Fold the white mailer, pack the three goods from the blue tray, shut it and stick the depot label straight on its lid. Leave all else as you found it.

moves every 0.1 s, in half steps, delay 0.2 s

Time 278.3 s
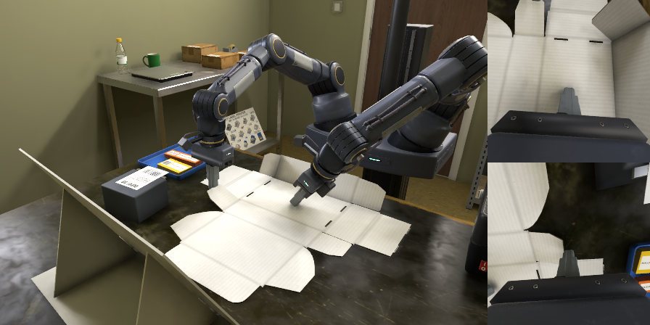C525 R479620475500600500421500562000e517542541 L531625461458585533563501578000e621536462

R562470457491500488500
R561486456493500492500
R556502460493500492500
R555516462493500492500
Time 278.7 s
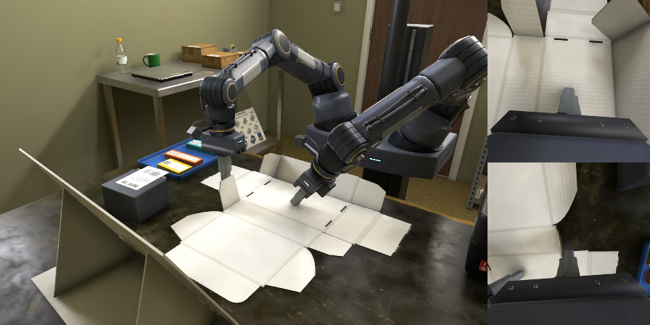C525 R489612467506600495422508561000e520539539 L531625461458584533563501578000e621536462

R548534467
R540544472
R528548481
R516538491
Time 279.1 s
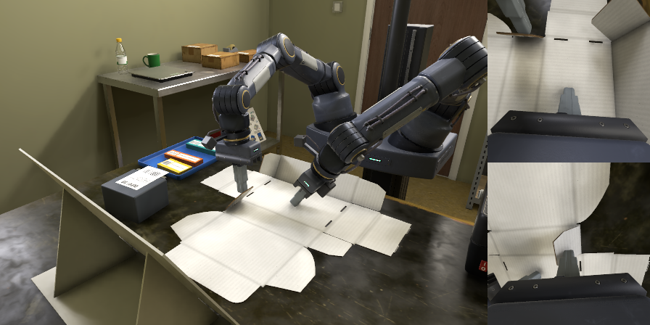C525 R498615460510599492422513561000e523542535 L531625461458584533563501578000e621536462

R494494506502500501500
R473448524504500505500
R449432547505500507500
R433446568506500510500
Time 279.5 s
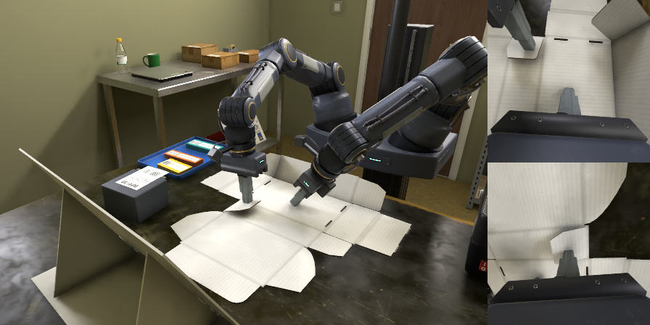C525 R500620458510599493422512561000e524545533 L531625461458584533563501578000e621536462

R425468591507500508500
R433484602507500508500
R445498614
R456506622503500504500
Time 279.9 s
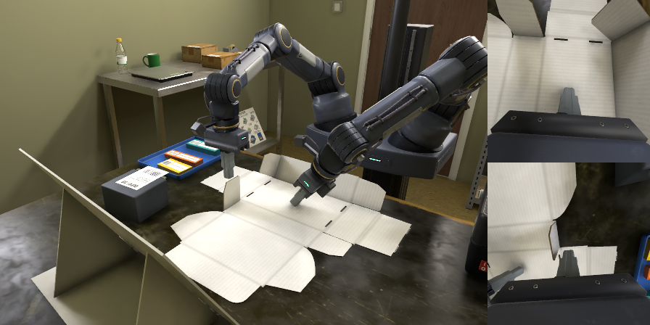C525 R487610473504600497421505562000e521535541 L531625461458584533563501578000e621536462

R463508623503500504500
R466514616
R472538597504500502500
R478562574e476506532
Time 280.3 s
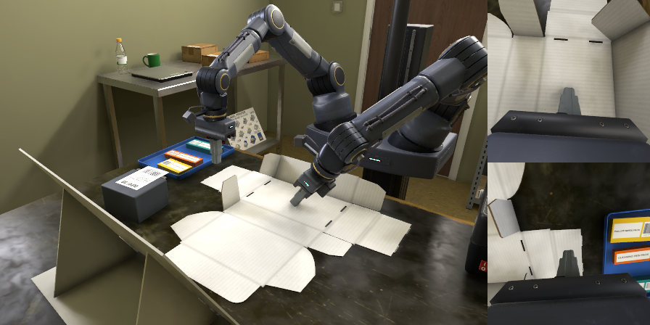C525 R478611498500600499421501562000e517523558 L531625461458584533563501578000e621536462

R492546536
R497518514
R502500501
hold
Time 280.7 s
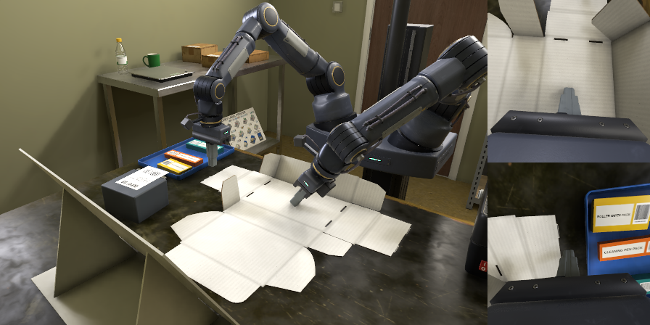C525 R475621511500600500421500562000e513522566 L531625461458585533563501578000e621536462

hold
R504516497
R505532496500498500500
R505532496
R504520497
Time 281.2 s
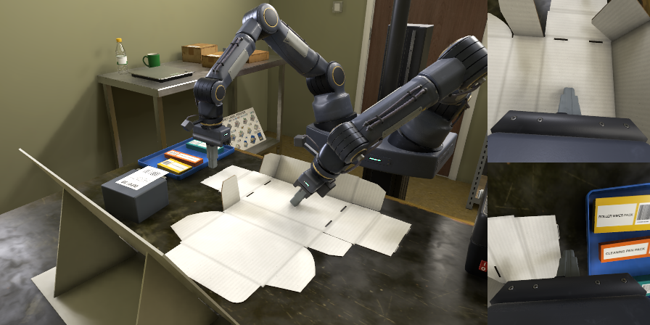C525 R475623510500600500421500562000e513523566 L531625461458584533563501578000e621536462

R509508496
R515502492
R515498492
R510492494
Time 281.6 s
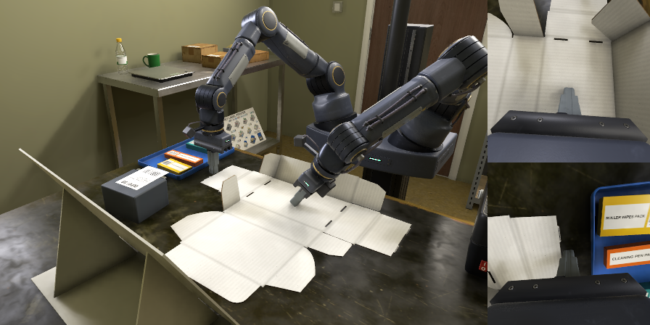C525 R476626509500600500421499561000e512525564 L531625461458585533563501578000e621536462

R505482496
R506472497
R508466493
R512462491
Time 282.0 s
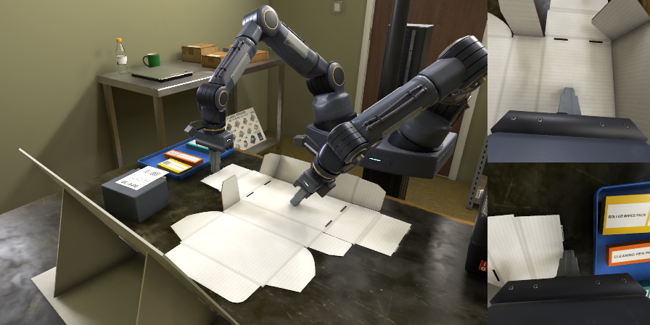C525 R477625509500600501421499561000e513524564 L531625461458585533563501578000e621536462

R516460488
R519458485
R524460481
R523466483
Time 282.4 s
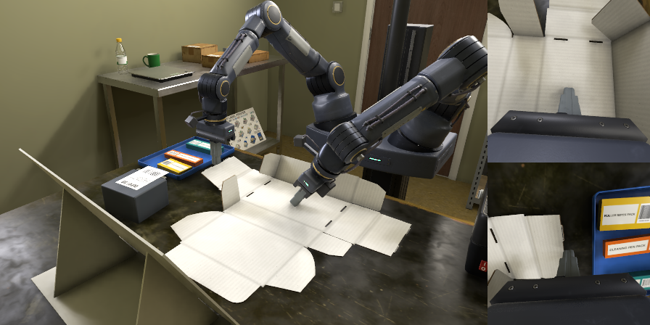C525 R478618508499600501421499561000e515521565 L531625461458585533563501578000e621536462

R504492497
R481526515
R471550520
R476560519498500499500
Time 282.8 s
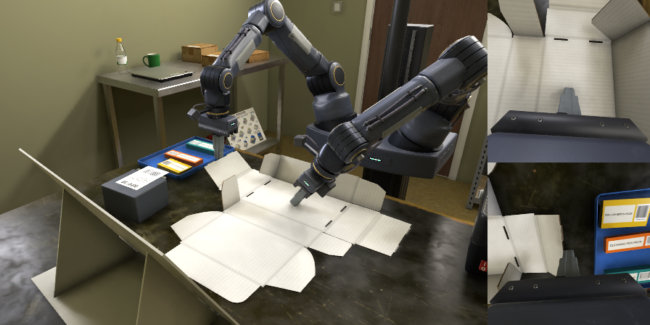C525 R480613506500600501421499561000e517518565 L531625461458584533563501578000e621536462

R490550510496500498500
R504534500494500494500
R510516494491500488500
R514506492487500482500
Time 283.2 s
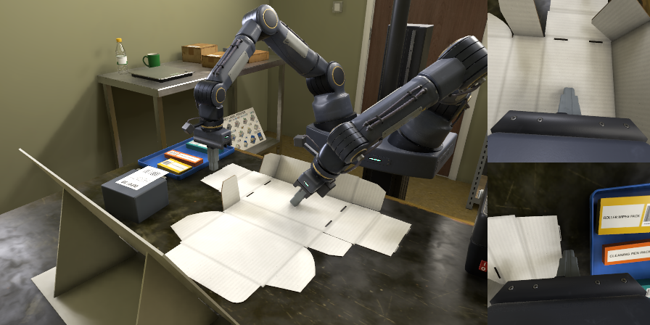C525 R476624509501600500421501561000e513523565 L531625461458584533563501578000e621536462

R513494493483500477500
R516484491480500473500
R521474486480500473500
R529468480479500472500
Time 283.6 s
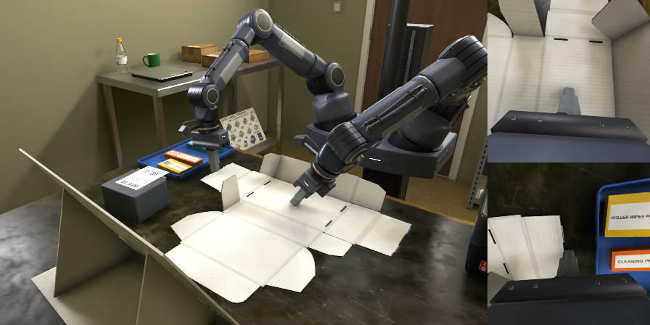C525 R477626508512599491422515561000e508526569 L531625461458585533563501578000e621536462

R539464474477500471500
R548464467478498470500
R551466464480498473500
R545466468485500478500
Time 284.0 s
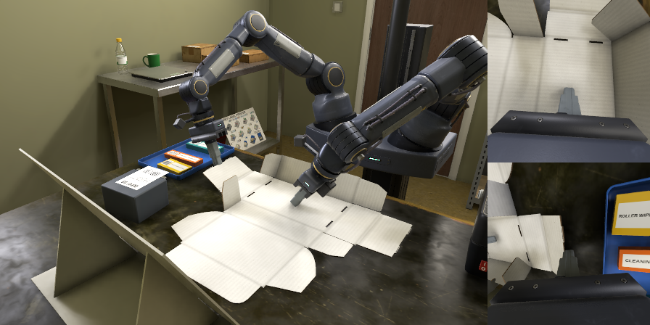C525 R481618506531592475428540556000e505528576 L531625461458585533563501578000e621536462

R540460472488500484500
R541460470492500489500
R549460465495500493500
R552464462
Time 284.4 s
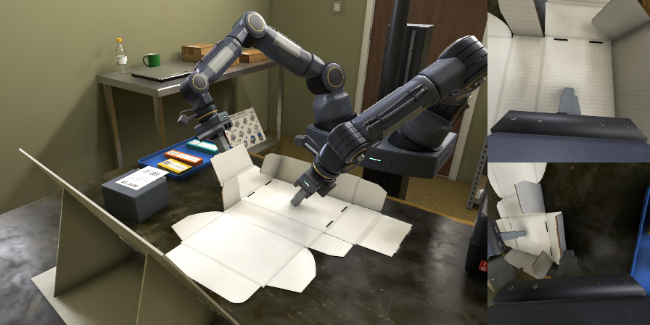C525 R489611500543584466434555551000e504529578 L531625461458585533563501578000e621536462

R549468465500500500500
R551472464501500503500
R551482464503500504500
R548490467503500504500
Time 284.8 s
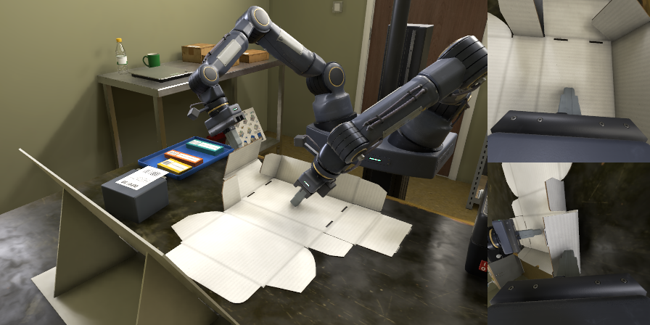C525 R497604493545582465435557550000e507525576 L531625461458585533563501578000e621536462

R530496478
hold
R502500501
hold
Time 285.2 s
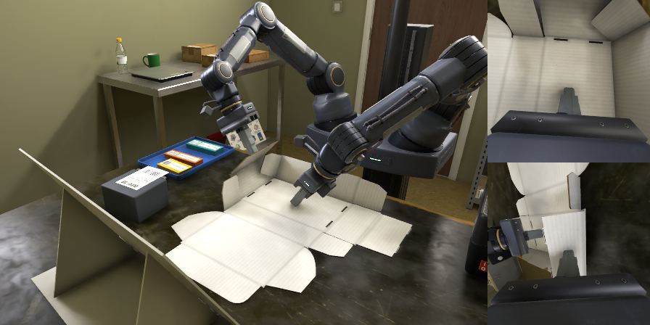C525 R506601486543584467434554551000e510522572 L531625461458585533563501578000e621536462

R498498504501500503500
R479478518505500507500
R459454533510498515500
R469430524512494520500
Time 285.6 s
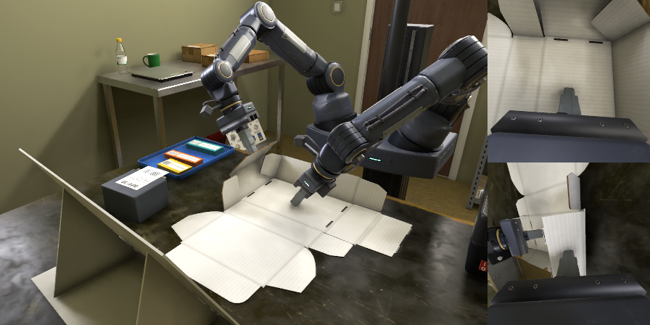C525 R506601486543584467434554552000e511522572 L531625461458585533563501578000e621536462

R495420504507486524500
R533448477491456525500e518488487
R559484459478424524500 L502508505
R568514450471410520500 L507480499501498498500
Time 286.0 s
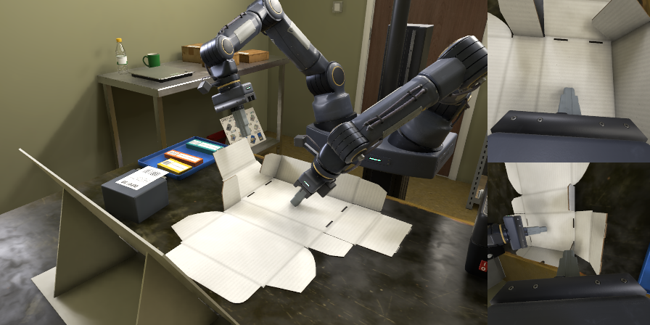C525 R502587490532592475422540548000e516516573 L531625461458585533563501578000e621536462

R572524448467404519500 L520446493499496497500
R570542451467406519500 L551422489493496492500
R568562455466410520500 L583422495490498485500
R556590464472424521500 L599428497486500483500
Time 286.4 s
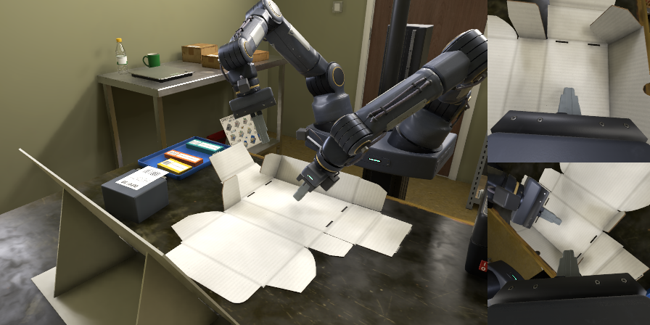C525 R515591479533591477406530482000e515519568 L534618460459585532562500579000e623533463

R543610471478438520500 L605432500487500482500
R537624474481446519500 L612446511487500482500
R529614480483456518500 L611464526491502484500
R519580490490474510500 L613484539492502486500
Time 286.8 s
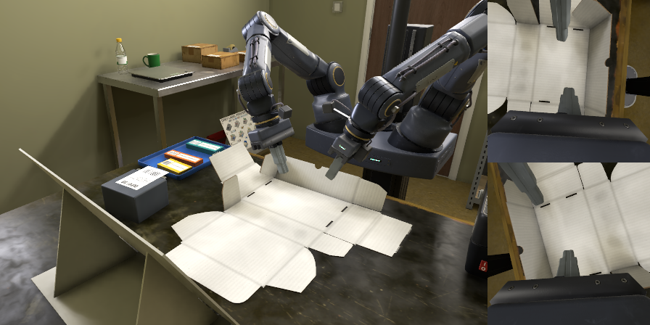C525 R526611471532592478427509432000e512528559 L554603459469592523561500579000e636516472

R508540498495490504500 L613500548492500489500
R499518502 L604524552494500490500
R499516502 L585548549494500490500
L548582533
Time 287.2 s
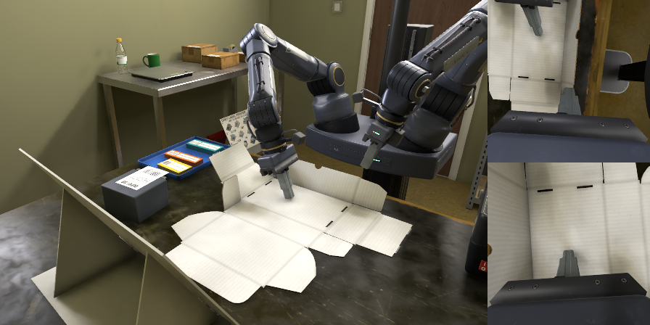C525 R529625468530593477439500420000e511537553 L577601466477596517561501579000e651505483

L513598518
L498568508
L497528505
hold
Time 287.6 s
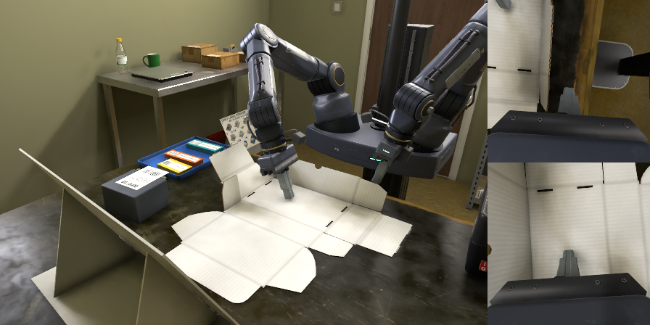C525 R529625468530593477439500420000e511537552 L586618472481597515561500579000e651505482

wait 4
L500498500
hold
hold
hold
